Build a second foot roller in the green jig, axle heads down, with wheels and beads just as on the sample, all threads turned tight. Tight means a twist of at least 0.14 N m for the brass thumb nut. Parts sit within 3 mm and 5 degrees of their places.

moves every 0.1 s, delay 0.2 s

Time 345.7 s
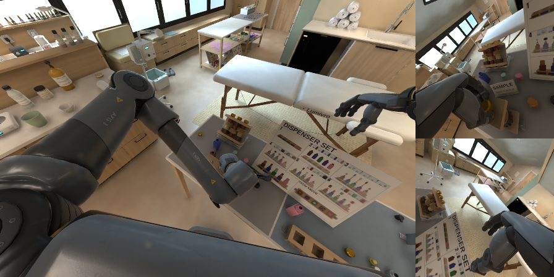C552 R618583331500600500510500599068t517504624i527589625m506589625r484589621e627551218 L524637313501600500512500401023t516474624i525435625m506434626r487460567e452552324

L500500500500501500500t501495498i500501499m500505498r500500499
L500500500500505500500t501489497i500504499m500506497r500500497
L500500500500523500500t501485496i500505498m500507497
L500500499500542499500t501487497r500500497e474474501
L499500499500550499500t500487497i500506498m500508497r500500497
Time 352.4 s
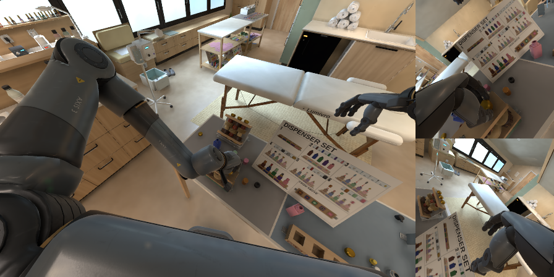C552 R618583331500600500510500599068t517504624i527589625m506589625r484589621e627551218 L524638313501600500410501456021t518472623i525435624m506434624r487460559e433534322

L500500500499552500500r500499499
L500500500499553500500e522500504
L500500501499553500500
L499500501499552500500
L500500501499552500500
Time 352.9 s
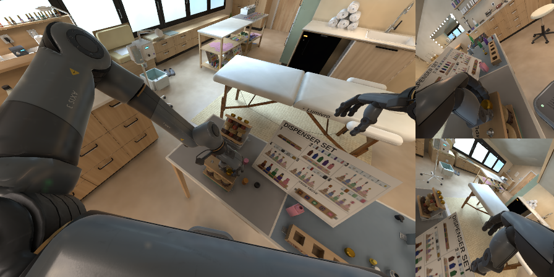C552 R618583331500600500510500599068t517504624i527589625m506589625r484589621e627551218 L523638313500600500414500552021t518472623i525435624m506434624r487458557e441531323

L501500500500553501500
L501500500500549501500t500492498i500503499m500504499
L501500500500531501500t500497500i500501500m500501500
L501500499500512500500t500501500i500499500m500499500
L500500499500503500500t500501500i500499500m500499500
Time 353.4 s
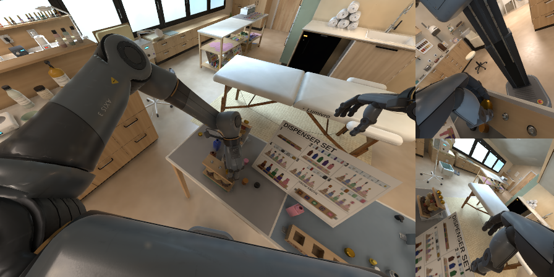C552 R618583331500600500511500599068t517504624i527589625m506589625r484589621e627551218 L523638313500600500489500599021t518472623i525435624m506433624r487458557e460535323

Lt500502500i500498500m500498500
L500500500500501500500t500502500i500497500m500497500
Lt500506500i501494500m500494500r500501501
L501500499500496500500t499509500i501494501m500494500r500501505
L500500499500489500500t499506500i500495501
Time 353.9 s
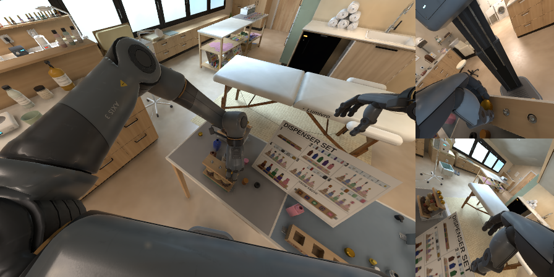C552 R618583331500600500510500599068t517504624i527589625m506589625r484589621e627551218 L523638313500600500496500600029t518476624i526431624m506429624r487458557e461536323

L499500500500472500500r500501506
L499500500500456500500r500501505e465493502
L499499499500449500500i500499500r500501504
L499499499500449499500
L500500499500448499500r500500501
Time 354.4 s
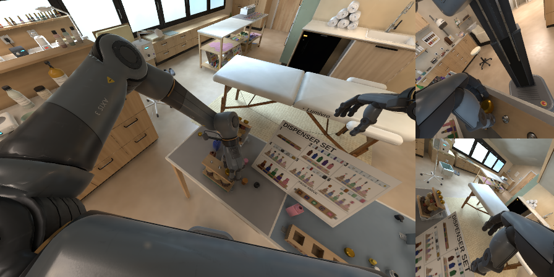C552 R618583331500600500510500599068t517504624i527589625m506589625r484589621e627551218 L523638313499600500448500586040t517482624i526426625m506425624r487460565e448533323

L501500499500448500500
L502499500500448500500
L501499500501448499500
L500500500501448500500
L500500500501448500500
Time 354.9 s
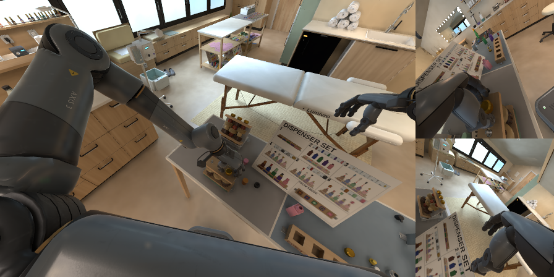C552 R618583331500600500510500599068t517504624i527589625m506589625r484589621e627551218 L524638313500600499400500505040t517482624i526425625m506425624r487460566e434531322

L501500500501448500500e512520505
L501500500501448500500e523522506
L501500500501448500500
L500500500501448501500e532526506
L500500500500448501500e537527503
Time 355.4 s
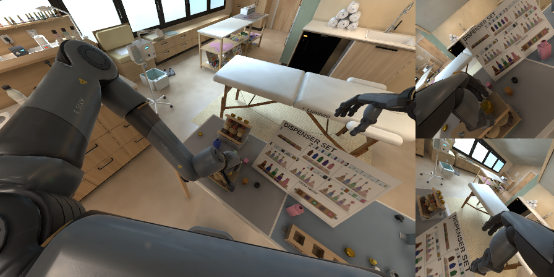C552 R618583331500600500510500599068t517504624i527589625m506589625r484589621e627551218 L524638313502600499441500419040t517482624i526425625m506425624r487460566e441541324

L500500500501452501500
L500500499501470501500
hold
hold
hold
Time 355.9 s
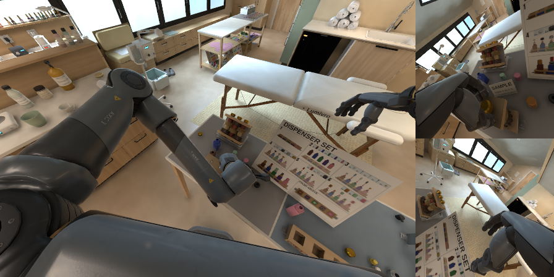C552 R618583331500600500510500599068t517504624i527589625m506589625r484589621e626551218 L524637313501600500513500401040t517482624i526425625m506425624r487460566e452552324

hold
hold
hold
hold
Lt500497500i500504500m500502500
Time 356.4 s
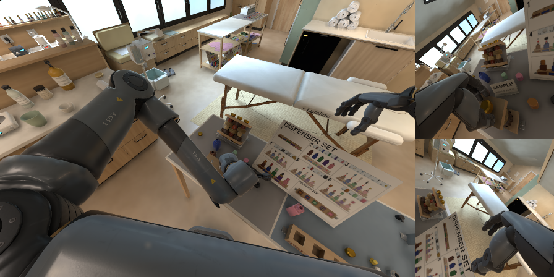C552 R618583331500600500510500599068t517504624i527589625m506589625r484589621e627551218 L524637313501600500513500401040t517482624i526425625m506425624r487460566e452552324

L499500500500501500500t500491500i499509500m500508500
Lt500488500i499513500m500512500
L500500500500501500500t500489500i499506500m500511500
L500500500500501500500t500501500i499506500m500505500
L500500500500502500500t500498499i500503499m500500499
Lt501492497i500505498m500502498r500500498
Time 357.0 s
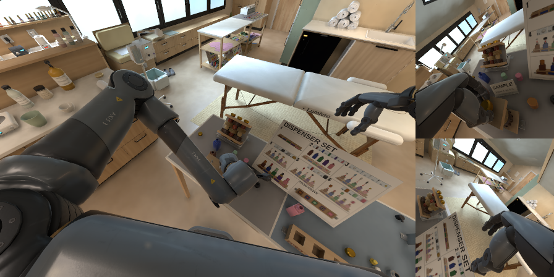C552 R618583331500600500510500599068t517504624i527589625m506589625r484589621e627551218 L524637313501600500512500401023t517474624i525435625m506435625r487460566e452551325

L499500500500505500500t501485496i500506498m500504498r500500497
L500500500500523500500t501488497i500505498e489483501
L500499499500542500500t500492498i500505499m500503499r500500497
L499499499500550500500t500492498m500504499r500500497e470472498
L499499499500552499500t500490498i500506499
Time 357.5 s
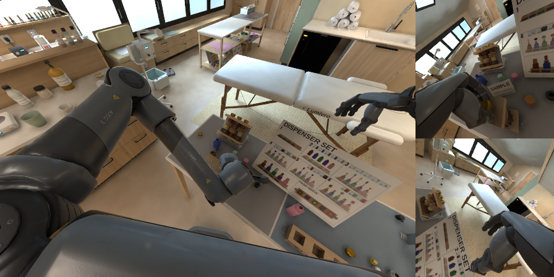C552 R618583331500600500510500599068t517504624i527589625m506589625r484589621e626551218 L524638313501600500477500403021t517473623i525436625m506435624r487460563e447545325

L499499499499552499500t501489497i499507498m500505498r500500497e468474494
L499500499499553500500t501488497
L500500500500553500500r500499497e484482494
L500499500499552499500
L499499500499552499500
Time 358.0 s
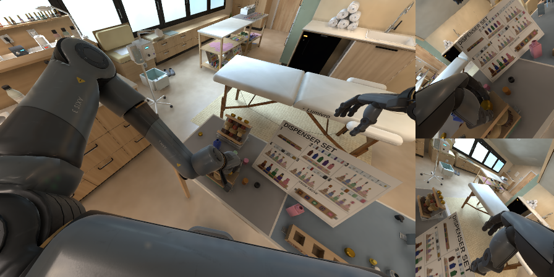C552 R618583331500600500510500599068t517504624i527589625m506589625r484589621e627551218 L524638313500600500410500457021t517473623i525437625m506435624r487460559e434533322

L498500501499552500500r500499499
L499500501499553500500
L500499501499553500500
L500499501499552500500e533507504
L500500501500552500500
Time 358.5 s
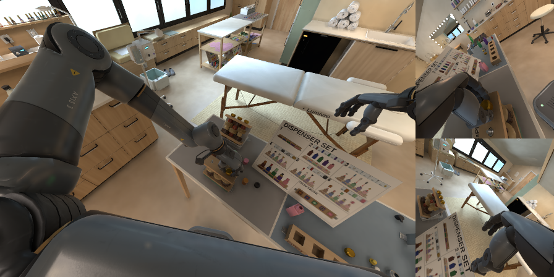C552 R618583331500600500510500599068t517504624i527589625m506589625r484589621e627551218 L523638313500600500414500552021t517473623i525437625m506435624r487458557e442531323

L500500501500552501500
L500499501500549501500t500491498i500505499m500504499r500499499
L501499500499531501500t500497500i500502500m500501500r500499500
Lt500501500i500499500m500499500r500501500
L500500499500503500500t500501500i500499500m500499500r500501501
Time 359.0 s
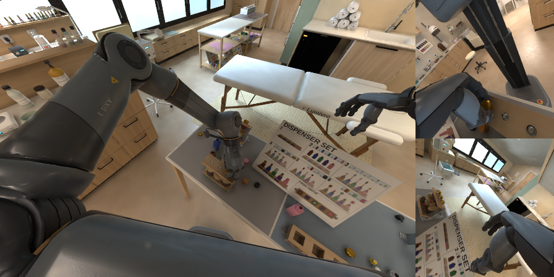C552 R618583331500600500511500599068t517504624i527589625m506589625r484589621e627551218 L523638313500600500490500600021t517473623i525436625m506435624r486458557e460535323

L499500500t500502500i500498500m500498500
L500500500500501500500t500502500i500498500m500497500
Lt500506500i501493500m500494500r500500501
L501500499500496500500t500507500i501491500m500493500r500501505
L500500499500489500500t500505500r500501505
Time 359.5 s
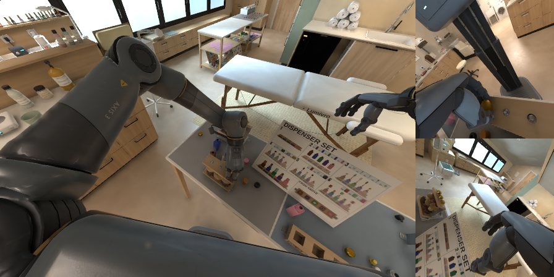C552 R618583331500600500510500599068t517504624i527589625m506589625r484589621e627551218 L523638313500600500496500600027t517476624i525433625m506432625r487458557e462535323

L499500500500472500500r500501506
L499500500500456500500r500500505
L499499499500450500500r500500504
L499499499501448499500
L500499499501448499500
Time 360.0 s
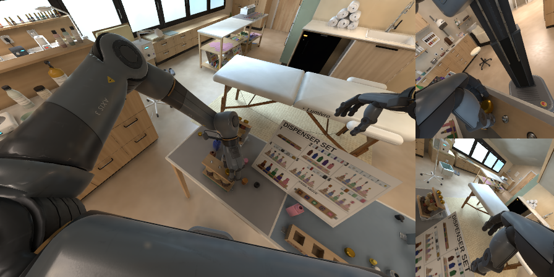C552 R618583331500600500510500599068t517504624i527589625m506589625r484589621e627551218 L523638313499600500448500586040t517482624i526425625m506425625r487460565e447533324

L501499499500448500500
L502500500500448500500
L501500500501448499500
L500499500501448499500
L500499500500448500500
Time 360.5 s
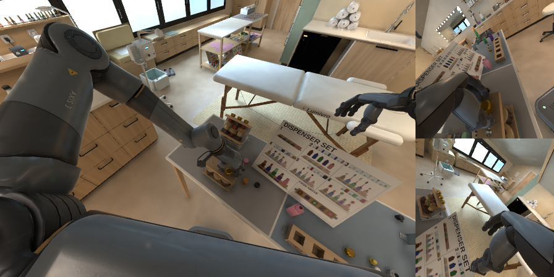C552 R618583331500600500510500599068t517504624i527589625m506589625r484589621e627551218 L524638313500600499400500504040t517482624i526425625m506425625r487460566e434531322

L501500501501448500500
L501501500501448501500e523522507
L501500500501448501500e531521507
L501500500501448501500e535525505
L500500500501448501500
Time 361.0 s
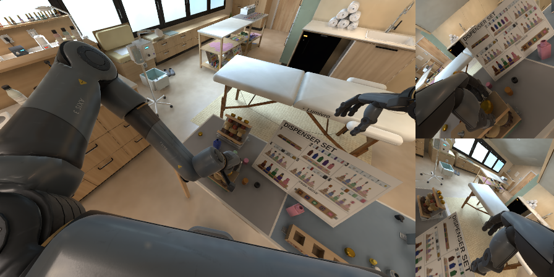C552 R618583331500600500510500599068t517504624i527589625m506589625r484589621e627551218 L524638313501600499450500414040t517482624i526425625m506425625r487460566e441540324

L500500500501452501500e530528500
L500500499501470501500
L500499499
hold
L499500500500500500500
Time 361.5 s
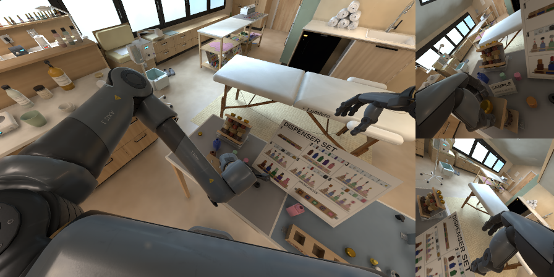C552 R618582331500600500510500599068t517504624i527589625m506589625r484589621e626551218 L524637313501600500513500401040t517482624i526425625m506425625r487460566e453551324

L500500500
hold
hold
hold
Lt500497500i500505499m500503500
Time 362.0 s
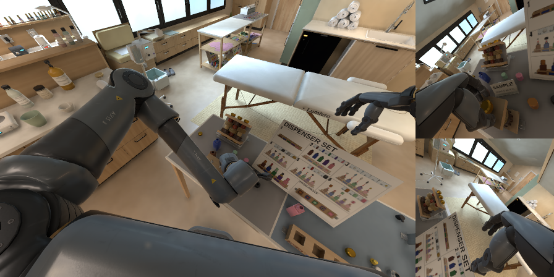C552 R618582331500600500510500599068t517504624i527589625m506589625r484589621e627551218 L524637313501600500513500401040t517482624i526425625m506425625r487460566e453551324

L499500500500501500500t500491500i499510499m500508500
Lt500488500i499513500m500512500
L500500500500501500500t500489500m500511500
L500500500500502500500t500498499i500500499m500501499
Lt500494498i500501498m500501498r500500498
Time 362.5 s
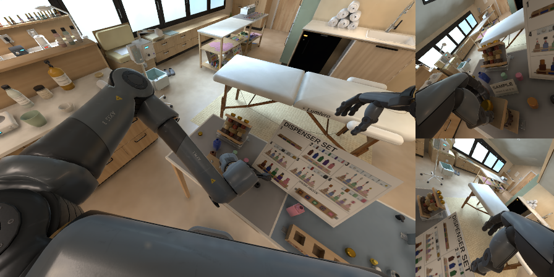C552 R618582331500600500510500599068t517504624i527589625m506589625r484589621e627551218 L524637313501600500512500401022t517474624i525435625m506435625r487460566e453550325

L500500500500501500500t501489496i500503498m500503497r500500497
L500500500500505500500
L500500500500523500500t501489497i500506499m500506498r500500497
L500499500500542499500r500500497e475474500
L499499499500550499500t500490498
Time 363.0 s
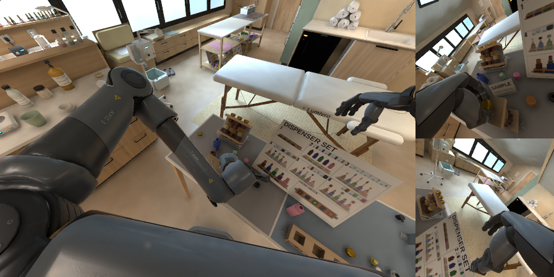C552 R618582331500600500510500599068t517504624i527589625m506589625r484589621e626551218 L524637313501600500495500400021t518472623i525435624m506434624r487459563e450548325

L499500499500552500500r500500497e470472496
L499499499500553500500
L499499499499553499500e473477493
L500500499499552499500r500499498
L499500500499552500500
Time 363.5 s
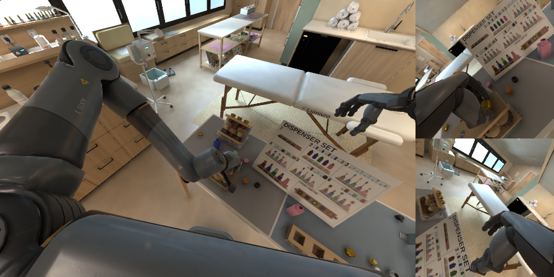C552 R618583331500600500510500599068t517504624i527589625m506589625r484589621e627551218 L524638313500600500415500448021t517472623i525435624m506434624r487459559e435535323

L499500500499552500500
L499500501499553499500r500499498
L499500501499553500500
L500500501499552500500e527506505
L500500500499553500500
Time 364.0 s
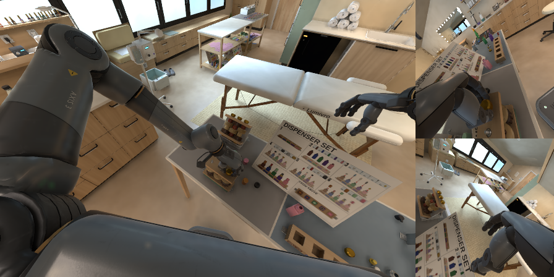C552 R618583331500600500510500599068t517504624i527589625m506589625r484589621e627551218 L523638313500600500410500543021t517472623i525435624m506434624r487458557e439530323

L500500500500553500500
L500500500500552500500
L500500500499548501500t500492498i500504499m500504499
L501500500499531501500t500497500i500501500m500501500
L501500500500512501500t500501500i500499500m500499500
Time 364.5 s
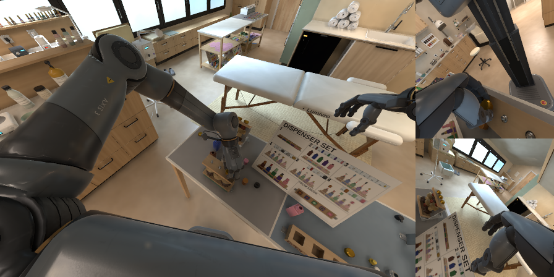C552 R618583331500600500511500599068t517504624i527589625m506589625r484589621e627551218 L523638313500600500489500599021t517472623i525435624m506434624r486458556e457536323

L500500499500503500500t500501500i500499500m500499500
L499500499500501500500t500502500i500498500m500498500
L500500500500501500500t500502500i500497500m500497500
Lt500506500i501493500m500494500r500501502
L501500500500496500500t500507500i501493500m500494500r500501505
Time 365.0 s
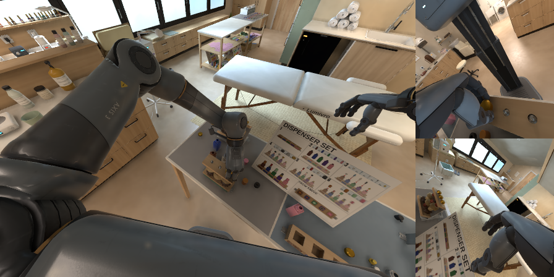C552 R618583331500600500510500599068t517504624i527589625m506589625r484589621e627551218 L523638313500600500496500600026t517475623i525433624m506432624r486458556e461536323

L500500499500488500500t499505500m500495500r500500506
L499500499500472500500i500497500r500501506
L499500500500457500500r500501505e465490501
L499499500500450500500r500501504
L500499499500448500500
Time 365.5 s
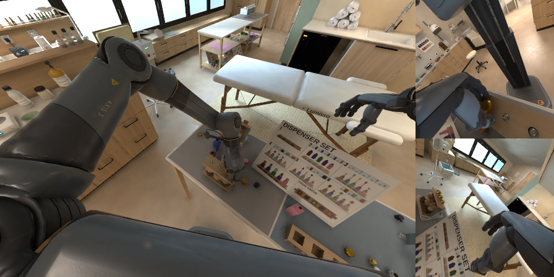C552 R618583331500600500510500599068t517504624i527589625m506589625r484589621e627551218 L523638313499600500449500586039t517481623i526425624m506425624r487460565e452534324

L501499499501448499500
L501499499501448499500r500500501
L501499499500448500500
L501500500500448500500
L500500500501448500500
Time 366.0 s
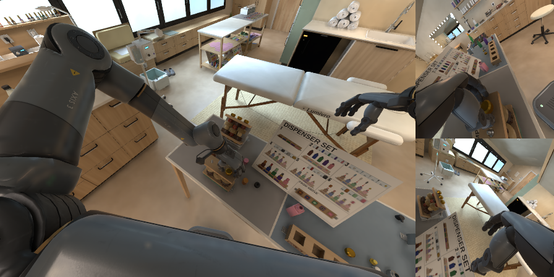C552 R618583331500600500510500599068t517504624i527589625m506589625r484589621e627551218 L524638313500600499401500514040t517481623i526425624m506425624r487460567e435530322

L500500500501448500500e502513503
L501499500501448500500
L501500500501448500500e521521507
L500501500501448501500e531523506
L501500500501448501500
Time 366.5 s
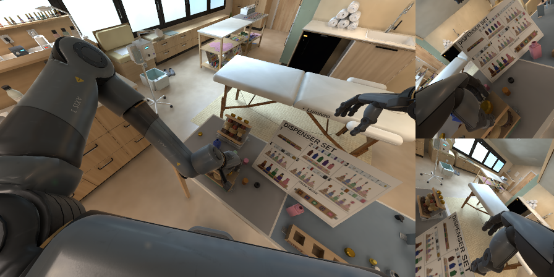C552 R618583331500600500510500599068t517504624i527589625m506589625r484589621e627551218 L524638313501600499442500419040t516481623i526425624m506425624r487460567e438538324

L501500500501448501500e534529502
L500500500501452501500
L500500499501470501500
hold
hold
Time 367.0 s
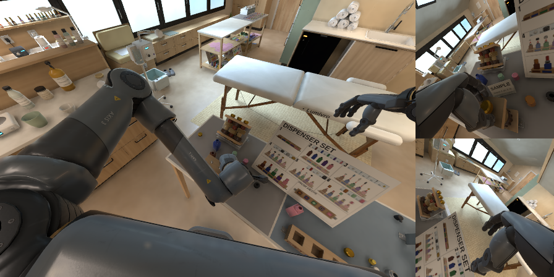C552 R618584331500600500510500599068t517504624i527589625m506589625r484589621e626551218 L524639313501600499513499401040t516481623i526425624m506425624r487460567e452553324

hold
hold
hold
hold
L499500500t500494500i500505500m500505500
L499500501500501500500t500489500i499511500m500511500
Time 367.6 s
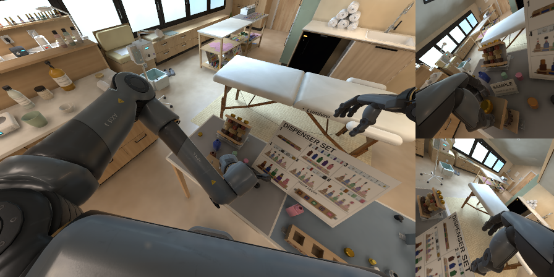C552 R618584331500600500510500599068t517504624i527589625m506589625r484589621e627551218 L524639313501600500513500401040t516481623i526425624m506425624r487460567e453553324

Lt500488500i499511500m500511500
L499500500500501500500t501498500i500501500m500501500
L499499500501502500500t502487496i500504498m500504497r500500498
Lt503473490i499511496m500511495r500500497
L500500500500501500500t504465485i499517494m500516493
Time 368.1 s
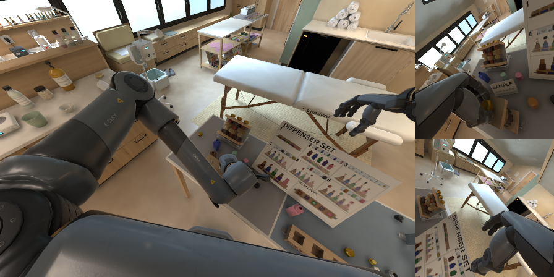C552 R618584331500600500510500599068t517504624i527589625m506589625r484589621e627551218 L524639313501600500512500401024t517474624i525433625m506433625r487460567e452552324

L500499500500504500500t503468486m500516493r500500497
L500499500500521500500t504468486i499518494m500518493r500500497e491484502
L500499500500539500500
L499499500499546500500r500500497e470473499
L499499499499548499500e468472497
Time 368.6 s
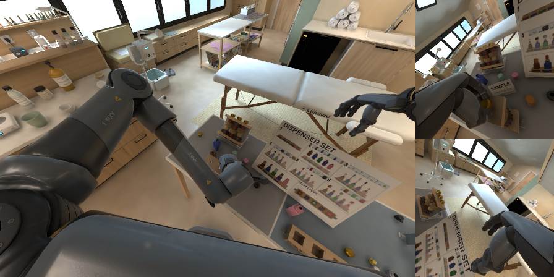C552 R618583331500600500510500599068t517504624i527589625m506589625r484589621e626551218 L524638313501600500489501401019t517469622i525434624m506434624r487459562e448545325

L499500499499549499500
L499500499500549499500t503467485r500499497e474479494
L499499499500548499500
L499499499499548500500
L499500500499548500500
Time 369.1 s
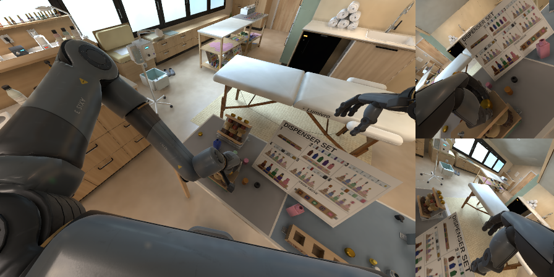C552 R618583331500600500510500599068t517504624i527589625m506589625r484589621e627551218 L524638313501600500415501448019t517470623i525435624m506434624r487459558e434534323

L499500500499549500500m500518492r500499499
L499499500499549500500
L500500500499548500500t504468486
L500500500499548500500e523506504
L500500500499548500500
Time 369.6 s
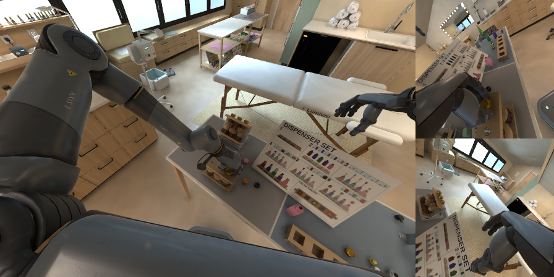C552 R618583331500600500510500599068t517504624i527589625m506589625r484589621e627551218 L523638313500600500407500536019t516470623i525435624m506434624r486458556e439531323

L500500500499548500500
L500499500499545500500t501475491i499513496m500513495
L500499499499529501500t499491498i500505499m500504499
L500500499500512501500t496500500i500501500m500498500
L499500499500504500500t495501500i500500499m500496501
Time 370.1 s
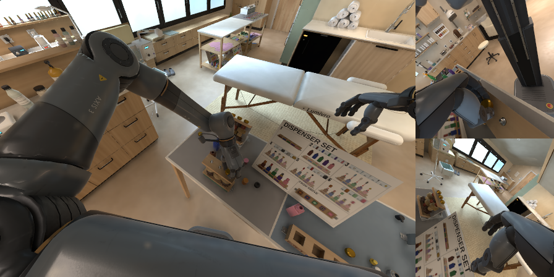C552 R618583331500600500511500599068t517504624i527589625m506589625r484589621e626551218 L523638313500600500466500594019t522470623i525433624m506437624r486458556e453534323

Lt496501499i500500499m500496500
L499500499500502500500t498501499i500499499m500497500
Lt499506499i500495500m500494499r500501502
L501500500500496500500t499509500i501492501m500490500r500501505
L500500500500488500500i501494501m500493501r500501505
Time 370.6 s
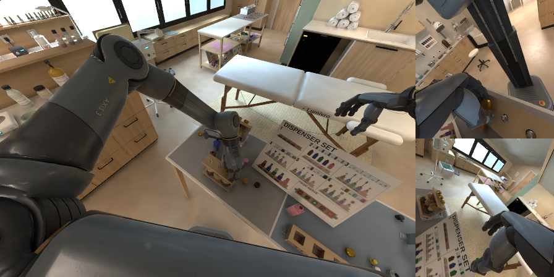C552 R618583331500600500510500599068t517504624i527589625m506589625r484589621e627551218 L523638313500600500471500596026t518474623i525432624m506432624r486458556e455535323

L499500499500471500500t499504501m500497501r500501506
L499499499500455500500r500501505
L499499499500447499500m500501500r500501504
L500500499501445499500r500500503
L501500499501445500500
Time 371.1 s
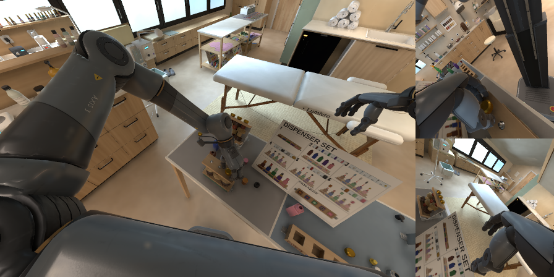C552 R618583331500600500510500599068t517504624i527589625m506589625r484589621e627551218 L523638313499600500427500569041t517482623i526425625m506424625r487460564e441532323

L502499500500445500500
L502499500500445499500
L500500500501445500500
L499500501501445500500
L500500501501446500500e520520507
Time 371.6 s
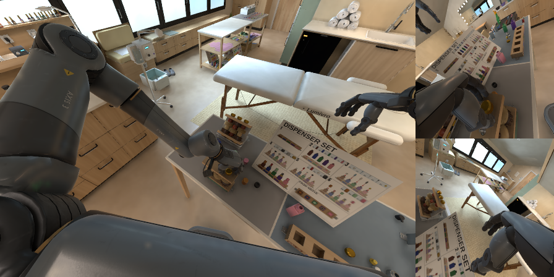C552 R618583331500600500510500599068t517504624i527589625m506589625r484589621e627551218 L524638313501600499408500462041t517482624i526425625m506425625r487459567e434532322

L500500500501446501500
L501500500501446501500e534526506
L501501499501445501500
L500501500501449501500e533530500
L499500499501469501500
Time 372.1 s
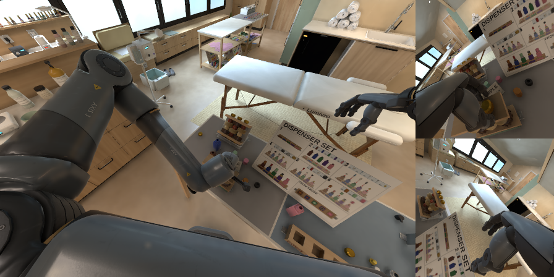C552 R618583331500600500510500599068t517504624i527589625m506589625r484589621e627551218 L524638314502600499475500403041t517482624i526425625m506425625r487459567e448547325

L500499499501489501500
hold
hold
hold
hold
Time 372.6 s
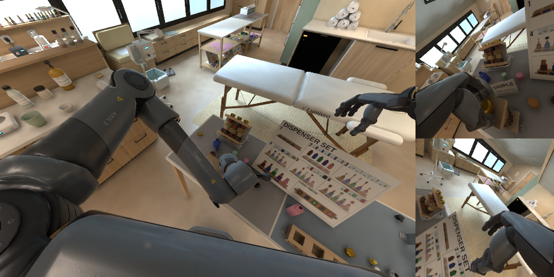C552 R618583331500600500510500599068t517504624i527589625m506589625r484589621e627551218 L524638313501600500514500401041t517482624i526425625m506425625r487459567e454551324

hold
L500500500500501500500t500494500i499506500m500506500
Lt500489500i499511500m500511500
L499500500500501500500t500488500i499512500m500512500
Lt500498500i500501500m500501500
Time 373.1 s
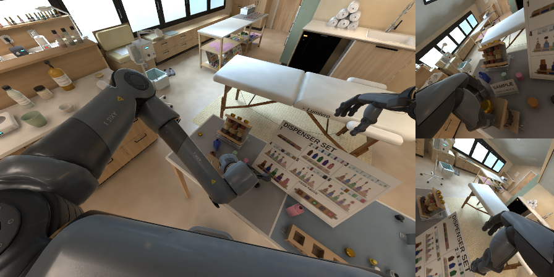C552 R618583331500600500510500599068t517504624i527589625m506589625r484589621e627551218 L524638313501600500513500401031t517477624i526430625m506430625r487459567e453551324

L500500500500501500500t501490498i500504499m500504498r500500499
L500500500500502500500t503476491i499511496m500510495r500500497
Lt504464484i499518493m500518492
L500500500500501500500r500500497
L500500500500502499500t504466485i498519493m500519492r500500497
